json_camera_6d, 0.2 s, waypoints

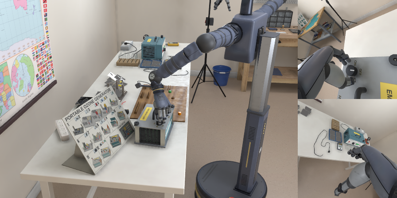R 563 -691 2349, 0 91 42, -83 -23 51, 96, tips 15 -12 123, 21 106 124, 4 106 125, -13 107 122, -28 104 102. L 54 106 1588, 0 91 42, -32 -40 86, 41, tips 15 -19 125, 24 -75 126, 6 -75 126, -10 -40 66, -21 -39 59. Base. Camera 909, 0 -91 -42
{"right": {"position": [0.563, -0.691, 2.349], "rotation": [-0.563, 0.349, -0.749, -0.826, -0.234, 0.512], "gripper": 0.096, "thumb": [0.015, -0.012, 0.123], "index": [0.021, 0.106, 0.124], "middle": [0.004, 0.106, 0.125], "ring": [-0.013, 0.107, 0.122], "little": [-0.028, 0.104, 0.102]}, "left": {"position": [0.054, 0.106, 1.588], "rotation": [-0.949, 0.134, -0.286, -0.316, -0.399, 0.861], "gripper": 0.041, "thumb": [0.015, -0.019, 0.125], "index": [0.024, -0.075, 0.126], "middle": [0.006, -0.075, 0.126], "ring": [-0.010, -0.040, 0.066], "little": [-0.021, -0.039, 0.059]}, "base": [0.000, 0.000, 0.000]}

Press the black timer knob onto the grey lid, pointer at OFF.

{"right": {"position": [0.562, -0.691, 2.347], "rotation": [-0.563, 0.350, -0.749, -0.826, -0.235, 0.512], "gripper": 0.096, "thumb": [0.015, -0.012, 0.123], "index": [0.021, 0.106, 0.124], "middle": [0.004, 0.106, 0.125], "ring": [-0.013, 0.107, 0.122], "little": [-0.028, 0.104, 0.102]}, "left": {"position": [0.054, 0.115, 1.591], "rotation": [-0.949, 0.134, -0.285, -0.315, -0.400, 0.861], "gripper": 0.041, "thumb": [0.015, -0.020, 0.124], "index": [0.024, -0.075, 0.126], "middle": [0.006, -0.075, 0.126], "ring": [-0.010, -0.040, 0.066], "little": [-0.021, -0.039, 0.060]}, "base": [0.000, 0.000, -0.001]}
